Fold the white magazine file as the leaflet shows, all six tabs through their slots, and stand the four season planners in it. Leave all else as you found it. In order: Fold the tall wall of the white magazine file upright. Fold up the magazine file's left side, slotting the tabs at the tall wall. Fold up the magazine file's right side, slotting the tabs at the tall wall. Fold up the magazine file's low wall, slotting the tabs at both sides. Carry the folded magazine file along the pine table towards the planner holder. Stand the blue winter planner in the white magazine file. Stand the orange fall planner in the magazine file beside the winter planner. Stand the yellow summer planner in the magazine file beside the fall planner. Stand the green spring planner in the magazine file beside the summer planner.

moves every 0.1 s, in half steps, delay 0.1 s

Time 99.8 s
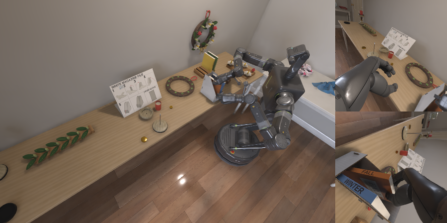C552 R620743533469567567422522441010t515534624i523559625m508559624r490543556l478542551e678704589 L608714460483562577598500522024t515473624i524434626m507433626r490460566l479461559e673716364

Rt500499500i500501500m499501500
R500492500i500502500m499501500
R503490501t500499500i500502500m499502500
R506486504t500499500i500502500m499502500
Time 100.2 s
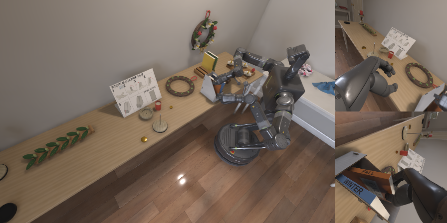C552 R619742532469567567422523441014t515532624i523562625m506561625r490543556l478542551e678704588 L608714460483562577598500522024t515473624i524434626m507433626r490460566l479461559e673716364

R508484505t500498500i500502500m500502500
R512482508
R515484511m500500499
R518486513m500499500
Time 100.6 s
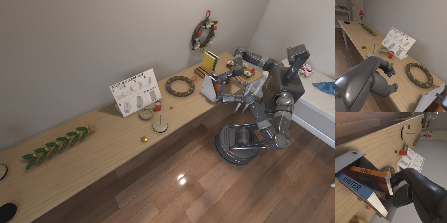C552 R621739533469567567422523441018t515530624i523564625m506563625r490543556l478542551e679702590 L608714460483562577598500522024t515473624i524434626m507433626r490460566l479461559e673716364

R518488515m500499500
R520490514
R520490514t500499500i500499500r500499502l500499501
R517484511m500501500r500498506l501498505
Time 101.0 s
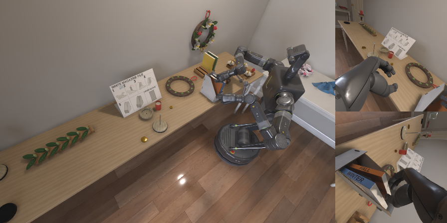C552 R624737536469567567422523441018t515530624i523564625m506562625r490543556l478542551e682702593 L608714461483562577598500522024t515473624i524434626m507433626r490460566l479461559e673716364

R513474512r500499504l500499504
R512446526498500501500r501497505l501498506
R514422544499500503500m500501501r501498504
R513432574498500505500l501499504e556472554
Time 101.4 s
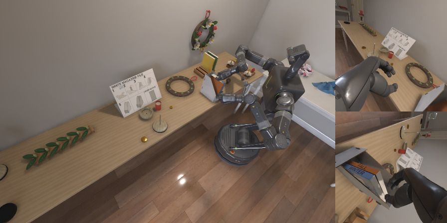C552 R626730540469568567422522441019t515529624i523563625m506563625r490540562l478539556e686697597 L608714460483562577598500522024t515473624i524434626m507433626r490460566l479461559e673716364

R509460599496500506500r500500502e577490569
R505482616494502507500r500500502
R504490618494502507500
R501494617494500507500r500501501
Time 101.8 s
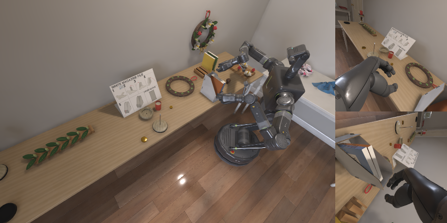C552 R628722559466568565421517441019t515529624i523563625m506564626r491539565l479539559e703698611 L608714461483562577598500522024t515473624i524434626m507433626r490460566l479461559e673716364

R500494615494500507500
R502494614496500506500r499501501
R502492614496500508500
R503494616496500508500
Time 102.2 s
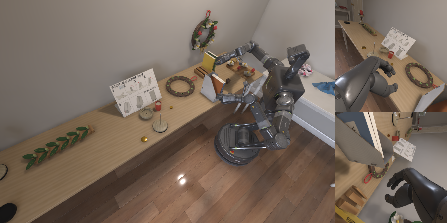C552 R628721583463569562421511440019t515529624i523563625m506564626r490540566l479539559e721702619 L608714461483562577598500522024t515473624i524434626m507433626r490460566l479461559e674716364

R503494616494500507500i500501500e578508520
R502494614494500507500e564502512
R500494615494502507500e559504510
R500500613496502508500e547506506
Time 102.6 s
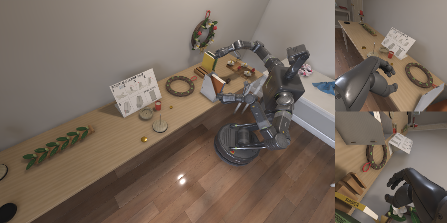C552 R628720606460570560420505440019t515529624i523564625m506564626r490540566l479539559e735703623 L608714461483562577598500522024t515473624i524434626m507433626r490460566l479461559e673716364

R497512608496500506500e540508504
R493534590498500505500
R488552566
R489554538499500503500
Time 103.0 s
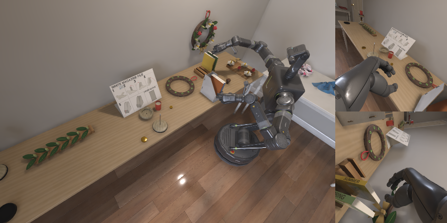C552 R627725627457570558420500440019t515529624i523564625m506564626r490540566l479539559e741706623 L609714461483562577598500522024t515473624i524434626m507433626r490460566l479461559e673716364

R492542520
R496522506500500500500
hold
hold
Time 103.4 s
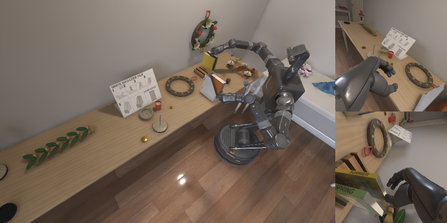C552 R625733631457570558420500440019t515529624i523564625m506564626r490540566l479539559e741707623 L608714461483562577598500522024t515473624i524434626m507433626r490460566l479461559e673716364

hold
R502498499
hold
R499498498
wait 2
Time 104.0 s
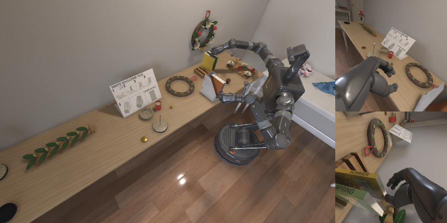C552 R625732630457570558420500440019t515529624i523564625m506564626r490540566l479539559e741707623 L608714461483562577598500522024t515473624i524434626m507433626r490460566l479461559e673716364

hold
R499512503t500497500i500503500m500503500
R497524503m500504500
R495530504
R495526504
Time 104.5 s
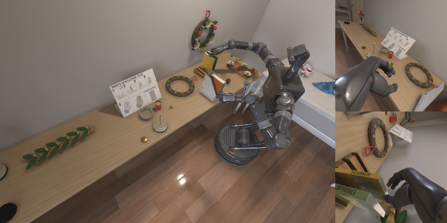C552 R625736631457570558420500440024t515527624i523567625m506567626r490540566l479539559e740708623 L608714461483562577598500522024t515473624i524434626m507433626r490460566l479461559e673716364

R495524504
R497520503
R498512501
R500504500
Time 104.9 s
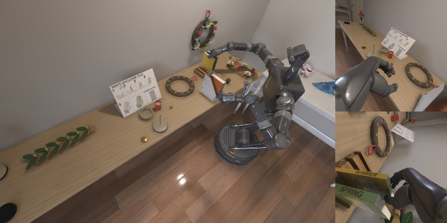C552 R624741632457570558420500440026t515526624i523567625m506568626r490540566l479539559e740709623 L608714461483562577598500522024t515473624i524434626m507433626r490460566l479461559e673716364

hold
hold
R502500499t500506500i500495500m500494500
R502502499i500489500m500489500
Rm500494500
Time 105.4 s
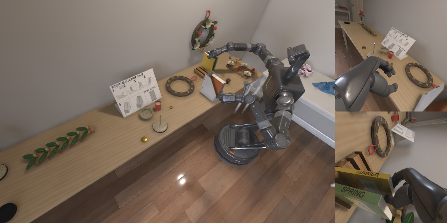C552 R624741632457570558420500440017t515530624i524563626m506563626r490540566l479539559e740709623 L608714461483562577598500522024t515473624i524434626m507433626r490460566l479461559e673716364

Rt500505500i500494500m500494499
Rt501508498i499497499m500496498r500500499
Rt503525490i498490495m500488494r500500497l500500498
Rt505537481i497483491m499483490l501500497
R500494500t504535483m499483491r500500497
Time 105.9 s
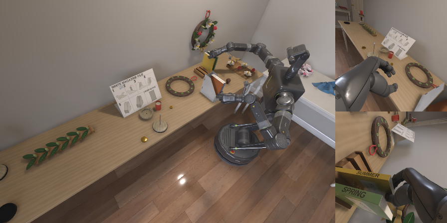C552 R624742632457570558420500440011t515533624i523559626m506559625r490540565l479539559e740709623 L608714461483562577598500522024t515473624i524434626m507433626r490460566l479461559e673716364

R501474497t504535482i497481492m498482490r500500497l501501497
R502446495t504536481i496480492m498481490
R505414492t504535482i496481492r500500497l500500498
R507394491t503533484i495482493m497483491r500501497l500500498
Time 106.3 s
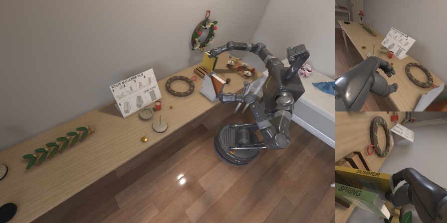C552 R624736632457570558420500441009t516534624i525559625m509559625r490540561l479540555e739707623 L608714461483562577598500522024t515473624i524434626m507433626r490460566l479461559e673716364

R508384488t502531486i495484493m495484492l500500498
R508382482t501528488i494487495m495486493r500501497l500501498e482468498
R512388468t502525490i496488496m496486494l500501498
R515394454t502524490i498487495m499488494r500501498
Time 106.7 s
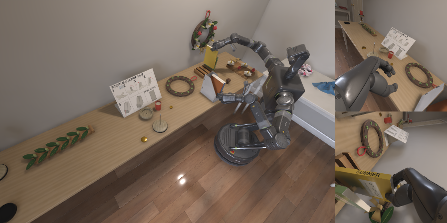C552 R625713629457570558420500440010t516534624i523559626m506558625r490541558l478540553e736702623 L608714461483562577598500522024t515473624i524434626m507433626r490460566l479461559e673716364

R519408435t502523491
R522418421t502522491i498487495r500501499l500501499
R525434407
R525444401t502525490i497487495r500501499
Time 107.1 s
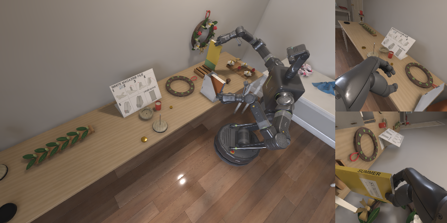C552 R629695616457570558420500440010t516533624i524559626m506558625r490542557l478541551e732697622 L608714461483562577598500522024t515473624i524434626m507433626r490460566l479461559e673716364

R526454398t502527489i497486494m500487494e478468491
R525454397t502528488i497485494m500486493
R527456396t502529488i498484494
R525458397
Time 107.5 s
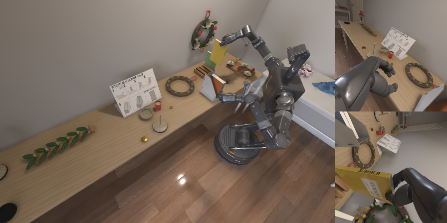C552 R633687598457569558420500441010t516534624i523559625m507558625r490543556l478542551e728692620 L608714461483562577598500522024t515473624i524434626m507433626r490460566l479461559e674716364

R521458396500502500500
R514460394
R503466392t502527488i497486494e436450460
R492472392t501526489m498487493e435446452
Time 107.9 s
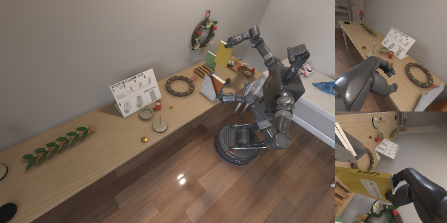C552 R637679577457569558419500441010t516534624i524559626m507558625r490543556l478542551e718684615 L608714461483562577598500522024t515473624i524434626m507433626r490460566l479461559e674716364

R479480393e430450443
R468486392e427456436
R457496396e428466433
R448500402e430472428
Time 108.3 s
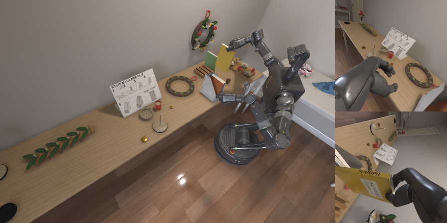C552 R632676552458569558419500441010t515533624i523559625m507558625r490543556l478542551e700672600 L608714461483562577598500522024t515473624i524434626m507433626r490460566l479461559e673716364

R450502412t502527488e437478429
R457502424e448484436
R468500444e465488451
R480500463
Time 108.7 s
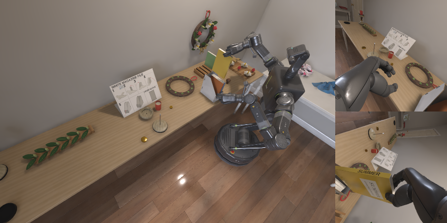C552 R622676534458569558419500441010t516534624i523559625m507558625r490543556l478542551e689668587 L608714460483562577598500522024t515473624i524434626m507433626r490460566l479461559e673716364

R491498482
Rt502528488i498485494m499486493
hold
hold
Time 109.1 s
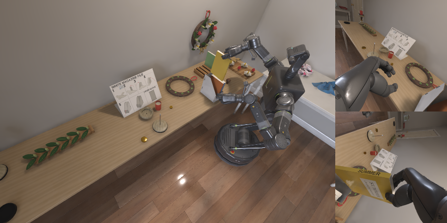C552 R619677531458569558419500441010t516534624i523559625m507558625r490543556l478542551e687668585 L608714461483562577598500522024t515473624i524434626m507433626r490460566l479461559e673716364

hold
hold
R505496502
Rt501527488
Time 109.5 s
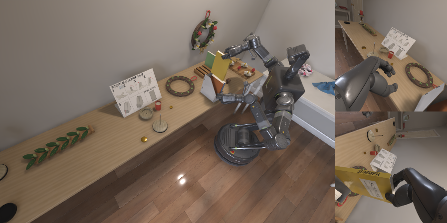C552 R619677531458569558419500441010t516534624i523559625m507559625r490543556l478542551e687668585 L608714460483562577598500522024t515473624i524434626m507433626r490460566l479461559e673716364

hold
R503496503
hold
hold
R502518506500494500500
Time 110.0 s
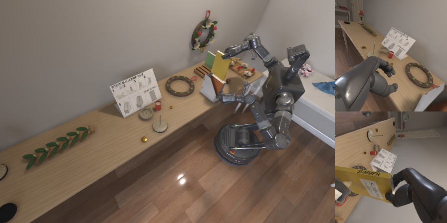C552 R619677531458569558419500441010t516534624i523559625m507559625r490543556l478542551e687668585 L608714460483562577598500522024t515473624i524434626m507433626r490460566l479461559e673716364

R502544510500490500500
R500574511500492500500
R500592506501496497500
R499602503
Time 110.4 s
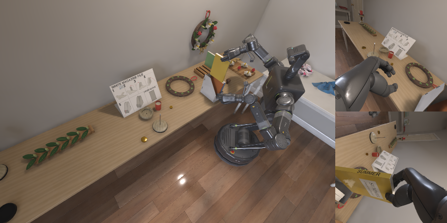C552 R619685532455569556422500438010t515534624i523559625m507559625r490543556l478542551e687674590 L608714460483562577598500522024t515473624i524434626m507433626r490460566l479461559e673716364

R500602500503500497500e493542515
R500604500502500495500
R499602498504500494500
R500604496507500491500
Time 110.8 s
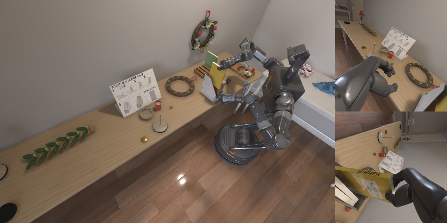C552 R618709532457570557422504437010t515534624i523559625m507559625r490543556l478542551e685686593 L608714460483562577598500522024t515473624i524434626m507433626r490460566l479461559e673716364

R500602494510500488500
R499596492511500483500
R499584492511500483500e476528475
R502564493508500488500e482520479
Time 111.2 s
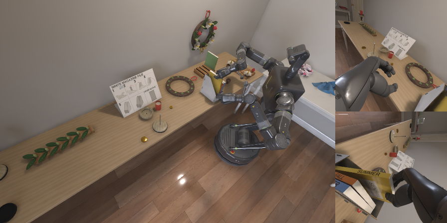C552 R617730531464569562423516438010t516534624i523559625m507558625r490543556l478542551e680694589 L608714460483562577598500522024t515473624i524434626m507433626r490460566l479461559e673716364

R503546497506500493500e489516489
R504528499e497510497
R504520500
R503516501
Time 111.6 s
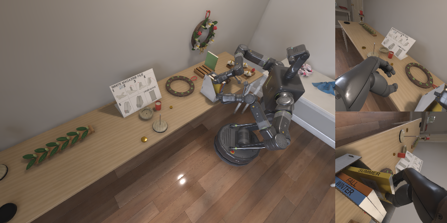C552 R617740530467569565424521439010t516534624i523559625m507558625r490543556l478542551e678696588 L608714460483562577598500522024t515473624i524434626m507433626r490460566l479461559e674715364

R503514501
R503508501
R503500501
hold
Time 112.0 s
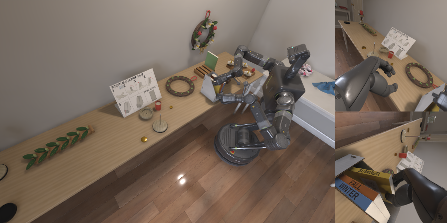C552 R618743530467569565424521439010t516533624i523559625m507558625r490543556l478542551e678698588 L608714460483562577598500522024t515473624i524434626m507433626r490460566l479461559e674716364

hold
Rt500514495i499493497m499493497
R500494500t499500500i500499500m500499500
R500492500t500499500i500501500m500501500
R502490499t500499500i500502500m500502500
R505486502t500499500i500502500m500503500
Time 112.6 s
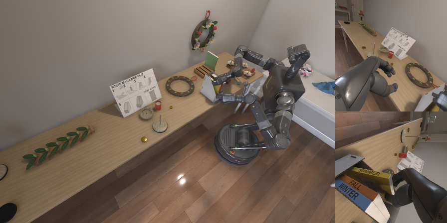C552 R617742530467569565424521439014t516531624i524560626m507558625r490543556l478542551e678698587 L608714461483562577598500522024t515473624i524434626m507433626r490460566l479461559e674716364

R508484505t500498500i500503500m500503500
R512484508
R515484511t500499500
R518486513
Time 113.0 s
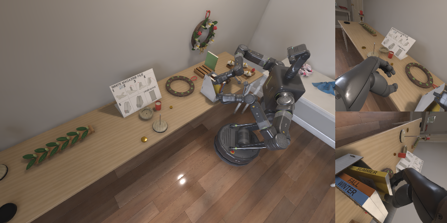C552 R619739531467569565424521438018t516529624i524563626m507562625r490543556l478542551e679696589 L608714460483562577598500522024t515473624i524434626m507433626r490460566l479461559e674716364

R518486515
R518490515t499501500m500502500r500499502l500499501
R518490515m499502500r500497503l500500503
R518486513r500498506l501498505
